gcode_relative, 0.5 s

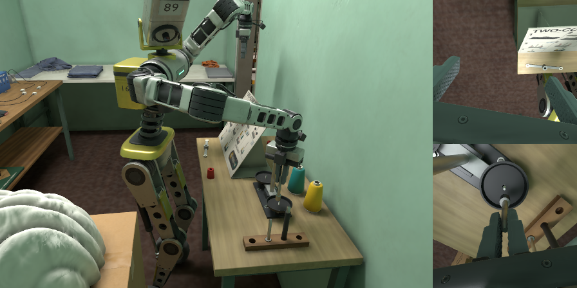R 506 -234 152, 0 0 -100, 90 -43 0, 9. L 313 463 436, 0 0 -100, 0 -100 0, 110. Base. Camera 412 -1095 689, -13 89 -44, 99 16 2

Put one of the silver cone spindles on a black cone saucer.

T1 G91 G1 X7.2 Y11.0 Z-13.5 A0.0 B0.0 C0.0 S0.0
